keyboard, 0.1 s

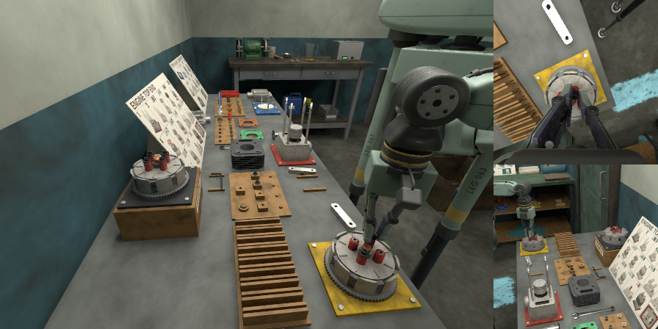R 243 325 316, 0 100 0, 95 -1 -32, 12. Base. Camera 431, 0 51 86, 100 -1 0

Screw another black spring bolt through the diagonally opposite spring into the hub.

> q13 x1
